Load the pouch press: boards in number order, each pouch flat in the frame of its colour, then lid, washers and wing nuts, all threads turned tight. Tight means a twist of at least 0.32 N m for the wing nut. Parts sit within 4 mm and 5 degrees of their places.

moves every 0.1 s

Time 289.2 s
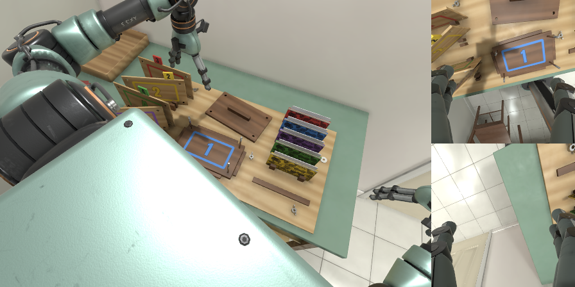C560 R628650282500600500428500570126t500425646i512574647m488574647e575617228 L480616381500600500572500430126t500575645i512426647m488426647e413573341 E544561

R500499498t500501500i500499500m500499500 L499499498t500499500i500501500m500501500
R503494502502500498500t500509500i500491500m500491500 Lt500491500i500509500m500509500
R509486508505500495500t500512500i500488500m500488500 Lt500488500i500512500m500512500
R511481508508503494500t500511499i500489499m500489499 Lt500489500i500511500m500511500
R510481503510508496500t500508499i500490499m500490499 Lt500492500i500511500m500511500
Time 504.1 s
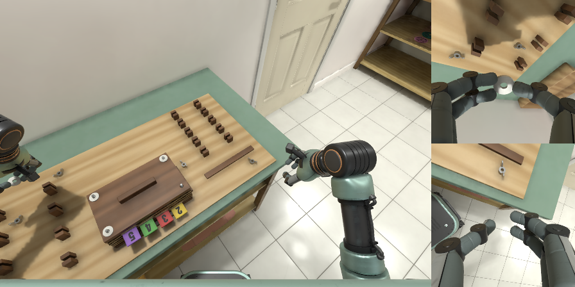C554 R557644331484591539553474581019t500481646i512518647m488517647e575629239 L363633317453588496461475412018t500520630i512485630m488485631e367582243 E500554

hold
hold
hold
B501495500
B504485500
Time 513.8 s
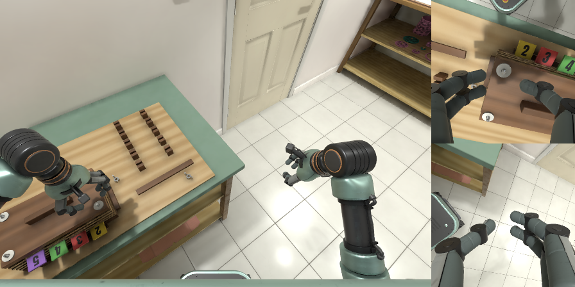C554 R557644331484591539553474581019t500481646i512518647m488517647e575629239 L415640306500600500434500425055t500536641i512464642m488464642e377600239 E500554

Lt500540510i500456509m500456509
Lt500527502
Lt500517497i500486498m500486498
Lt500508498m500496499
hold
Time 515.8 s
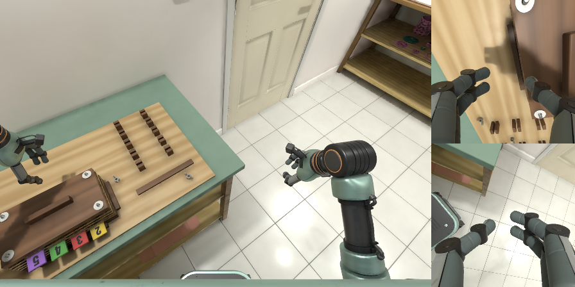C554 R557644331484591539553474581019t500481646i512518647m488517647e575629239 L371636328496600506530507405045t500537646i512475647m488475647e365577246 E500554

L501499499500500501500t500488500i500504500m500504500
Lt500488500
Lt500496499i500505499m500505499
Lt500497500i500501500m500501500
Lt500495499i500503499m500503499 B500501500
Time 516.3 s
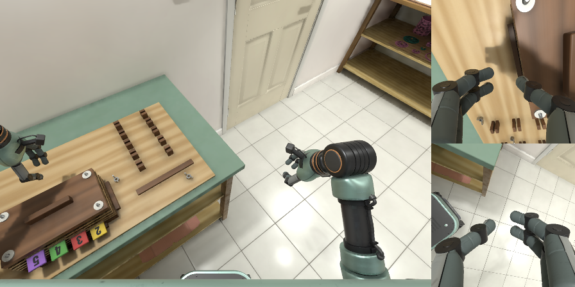C554 R557644331484591539553474581019t500481646i512518647m488517647e575629239 L371636328495600506530507405030t500526645i512479646m488479646e365578246 E500554

Lt500497500i500499500m500499500 B496506498
Lt500496499i500502500m500503500 B490516495
Lt500500501i500498501m500498501 B483528492
B478539490
Lm500498500 B473548487
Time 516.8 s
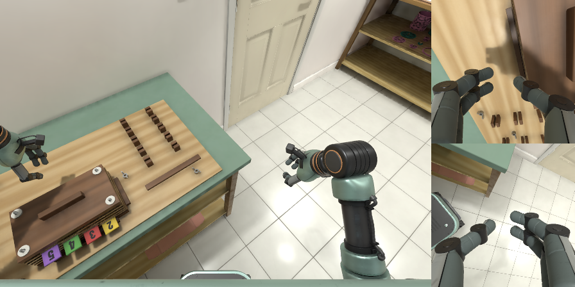C554 R556644331484590539553475581019t500481646i512518647m488517647e576629240 L371636328494600506530507405028t500523646i512479647m488478647e366577246 E500554

Li500499500 B469554485
B468555485
B467556485
Lt500500499 B470551486
B473547487
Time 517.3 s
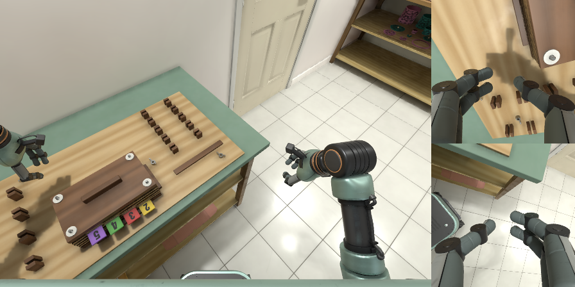C554 R557643331484591539553474581019t500481646i512518647m488517647e578629242 L371636329495600506530507405028t500523646i512478647m488478646e368578247 E500554

B478538489
B483528492
B489518495
hold
hold
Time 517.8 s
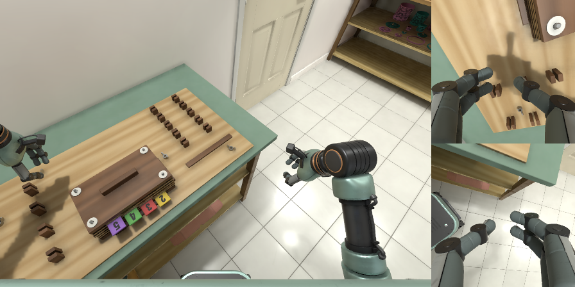C554 R558643332484591540553474581019t500481646i512518647m488517647e577629240 L372636329495600506530507405028t500523645i512478647m488478646e367579247 E500554

hold
hold
hold
hold
hold
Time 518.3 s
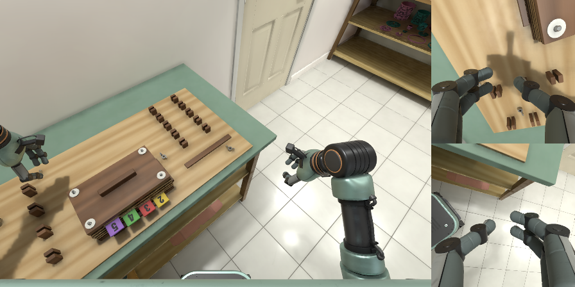C554 R557643331484591539553474581019t500481646i512518647m488517647e575629239 L371636329495600506530507405028t500523645i512478647m488478646e366578246 E500554

hold
hold
L492506504500495500500
L482514509499489499500t500496499i500504499m500504499
L475521513499484498500t500498500i500503500m500503500
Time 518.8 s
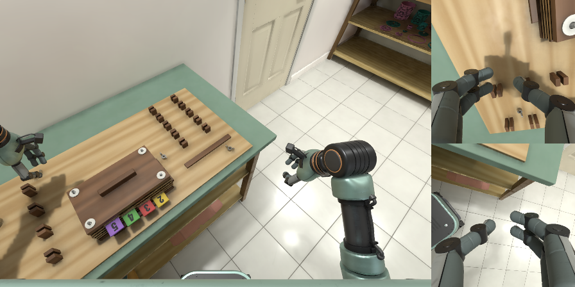C554 R557644331484591539553474581019t500481646i512518647m488517647e575629239 L366640331496600504540506408025t500521645i512480646m488480646e368584248 E500554

L470525516499482498500t500496499i500504499m500504499
L468527516499481498500t500489496i500509497m500508497
L469526516499481499500t500498500i500502500m500501500
L468525516499481499500t500494499i500505499m500505499
L469525516499481499500t500506503i500495502m500496502
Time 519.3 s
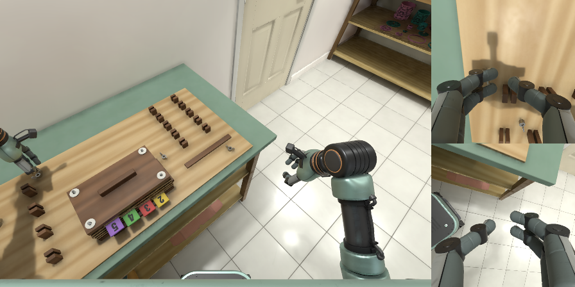C554 R557644331484591539553474581019t500481646i512518647m488517647e575629239 L349655340500600501569501427012t500515643i512486645m488485645e379596264 E500554

L475520513499484500500
L482515509500488500500
L490507504
R501499498 L497501501500498501500
L500498499
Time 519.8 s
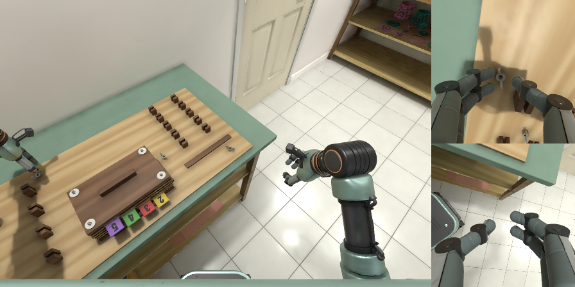C554 R557643331484591539553474581019t500481646i512518647m488517647e575629239 L343660344500600500578500438022t500520646i512481647m488481646e384594276 E500554

hold
hold
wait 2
L501497499
hold
hold
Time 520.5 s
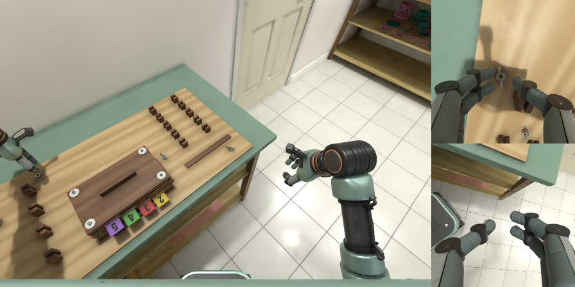C554 R557643331484591539553474581019t500481646i512518647m488517647e575629239 L342660344500600500578500438022t500520646i512481647m488481646e384594276 E500554

hold
L498502496501494500500
L496507493501488500500
L496513492500488500500
L497517495500491500500
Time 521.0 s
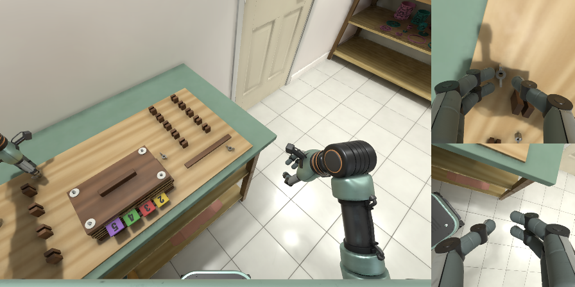C554 R557643331484591539553474581019t500481646i512518647m488517647e575629239 L341664342500600500586500449022t500520646i512481647m488481646e384594275 E500554

L499519497
L501518499
L501510499
L501503499
hold
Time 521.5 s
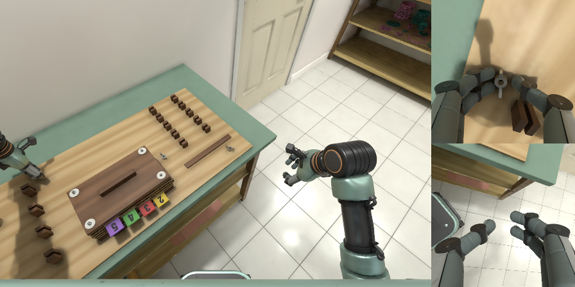C554 R557644331484591539553474581019t500481646i512518647m488517647e575629239 L340671341500600500587500452023t500521646i512481647m488481646e386595278 E500554

Lt500495500i500504500m500504500
Li500505500
Lt500494500i500505500m500505500
Lt500494499i500505500m500505500
Lt500493499i500505500m500505500
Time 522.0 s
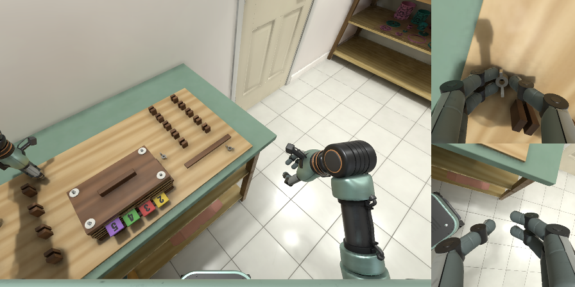C554 R557644331484591539553474581019t500481646i512518647m488517647e575629239 L340671341500600500587500452013t500516646i512487647m488487647e386595278 E500554

Lt500494499i500505500m500505500
Lt500499500i500506500m500502500
L500500499t500495498i500503499m500503499
Lt500488494i500508496m500508496
Lt500480491i500512494m500513494
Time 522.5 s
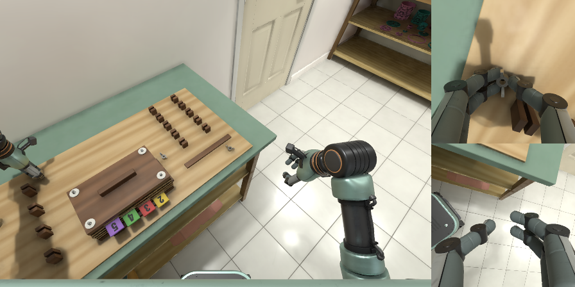C554 R557644331484591539553474581019t500481646i512518647m488517647e575629239 L340671341500600500587500451008t500514645i512490647m488489646e386595278 E500554

Lt500480490i500514493m500514493
Lt500481491
hold
hold
L501489499
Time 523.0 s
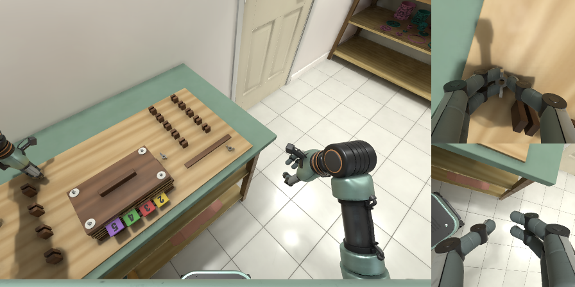C554 R557643331484591539553474581019t500481646i512518647m488517647e575629239 L341671341500600500587500452006t500513645i512490646m488490646e386595278 E500554

L503479499
L514473501500503500500
L528474502499506500500
L539476502498509500500
L544479503498510500500
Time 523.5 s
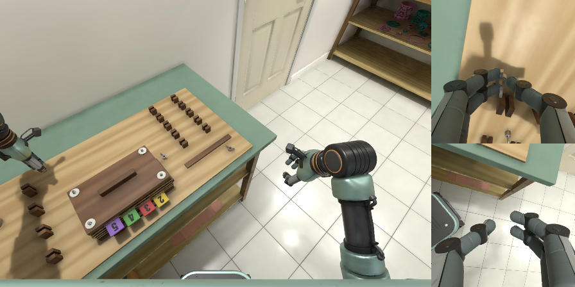C554 R557643331484591539553474581019t500481646i512518647m488517647e575629239 L352659342499600498582500443006t500513645i512490646m488490646e384598271 E500554

L547481504498510500500
L546481504498510500500
L542482503498509500500
L538484503498509500500
L530488502498507500500
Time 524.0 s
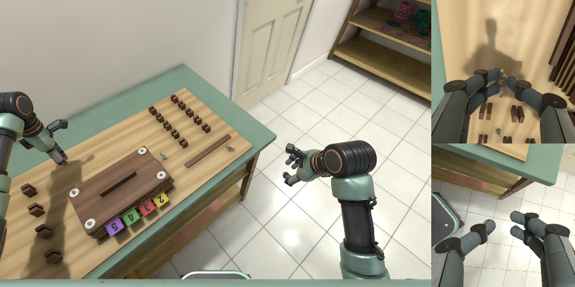C554 R557644331484591539553474581019t500481646i512518647m488517647e575629239 L374650344498600495572498430006t500513645i512490646m488490646e389604269 E500554

L521491501499505499500
L511494500
hold
hold
hold
R501499499
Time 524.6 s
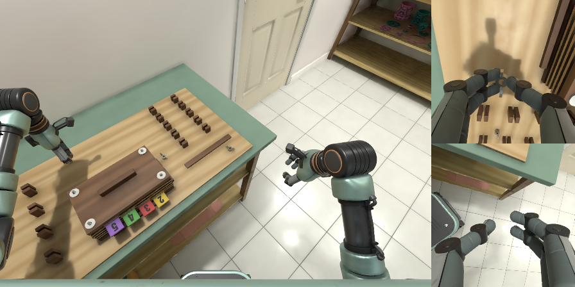C554 R557643331484591539553474581019t500481646i512518647m488517647e575629239 L378648345499600495569497428006t500513645i512490646m488490646e391605271 E500554

R501495499e500496501 L501495499e502496502
R501488499e500489501 L501488499e502489502
R501481499e499482501 L501480499e502482502
R501476499e500479502 L501474499e501478502
R501472499e500478504 L500471498e500477503
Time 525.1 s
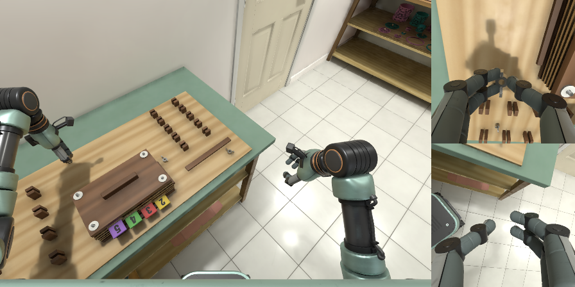C554 R557643331484591539553474581019t500481646i512518647m488517647e575629239 L378648345499600495569497428006t500513645i512490646m488490646e391605271 E500554

R501475499e500478503 L500474498e501478502
R500477499e500479501 L501477499t500483492i500514493m500513494e502479502
R500479499e499479500 L501479499e502479502
R501478499e499479501 L501478499e502479502
R501478499e500479501 L500478498e502479502
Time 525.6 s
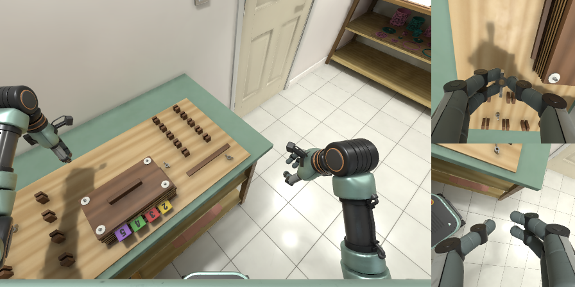C554 R557642331484591539553474581019t500481646i512518647m488517647e575629240 L378647345499600494569497428006t500513645i512491646m488490646e391605271 E500554

R501478499e500479501 L501478499e502479502
R501480499e499479500 L501479499e502480502
R501485499e498479497 L501484499e503481501
R501493499e498487497 L500492498e503489501
hold
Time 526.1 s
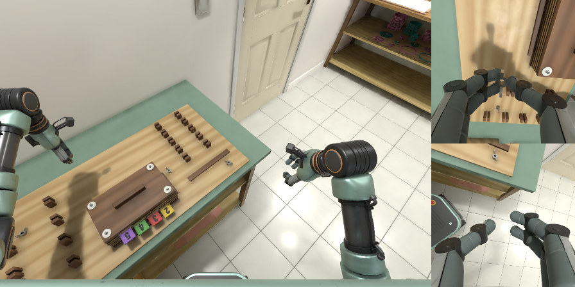C554 R557644331484591539553474581019t500481646i512518647m488517647e575629239 L378649345499600495569497428006t500513645i512491646m488490646e391605271 E500554

L501499499
R500498499 L501498500500500500500
hold
hold
L509500499
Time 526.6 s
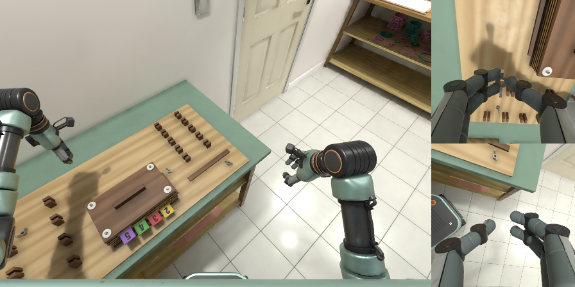C554 R557644331484591539553474581019t500481646i512518647m488517647e575629239 L378649345499600494569497428006t500513645i512491646m488490646e391605271 E500554

L518503500500501500500
L531508502501502500500
L540511503501503500500
L546513503501503500500
L547513504502502500500
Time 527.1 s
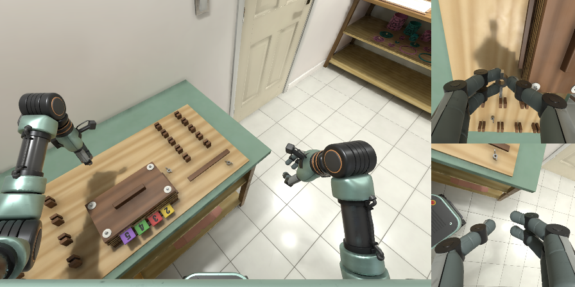C554 R557644331484591539553474581019t500481646i512518647m488517647e575629239 L394654346499600495567497426006t500513645i512491646m488490646e401613271 E500554

L547513504502502500500
L548514504501503499500
L547514504501503499500
L547514504502503499500
L544513503502503500500
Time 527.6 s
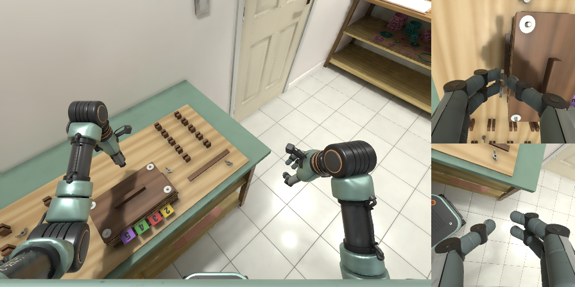C554 R556644331484591539553474581019t500481646i512518647m488517647e575629239 L418662349500600498563499423006t500513645i512491646m488490646e421621272 E500554

L542512503
L534509503501502500500
L524506502
L513504500
L504501499
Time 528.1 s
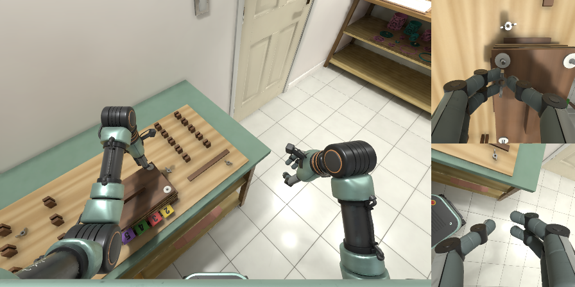C554 R556644331484591539553474581019t500481646i512518647m488517647e574629239 L434667351499600500561500421006t500513645i512491646m488490646e435623272 E500554

hold
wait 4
L499499499
R500499499
hold
hold
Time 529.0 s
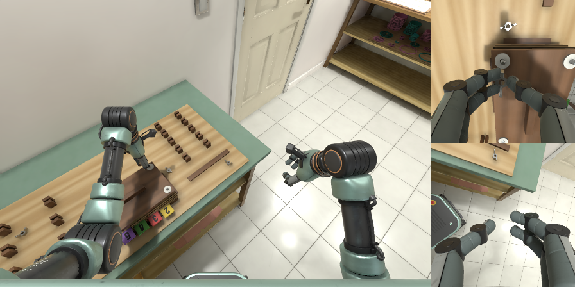C554 R556644331484591539553474581019t500481646i512518647m488517647e575629239 L434667351499600500561500421006t500513645i512491646m488490646e435623272 E500554

L505504503
L510509506
L509512505
L505512502
L501509500
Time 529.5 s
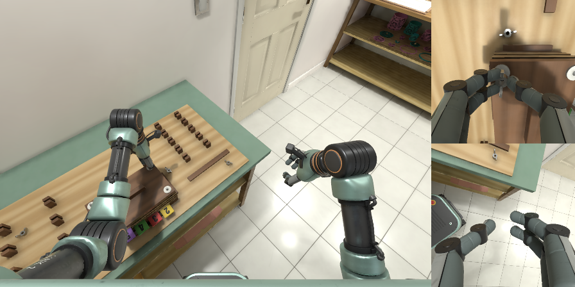C554 R556644331484591539553474581019t500481646i512518647m488517647e574629239 L437672353499600499561500421006t500513645i512491646m488490646e438622274 E500554

L500506499
L499503498
hold
hold
hold
L500501499
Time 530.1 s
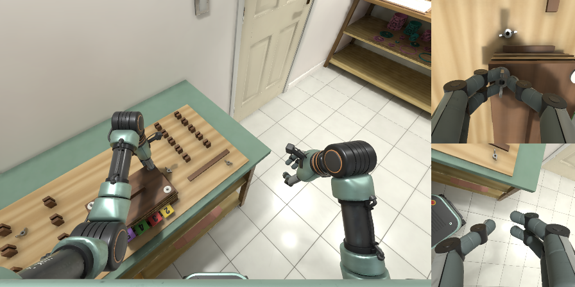C554 R556644331484591539553474581019t500481646i512518647m488517647e575629239 L437673353499600500561500421006t500513645i512491646m488490646e438623274 E500554

L500502499
L500502499
Lt500487495i500510496m500511496
Lt500496499i500503499m500504499
Lt500501500i500499500m500499500
Lt500502500i500498500m500498500
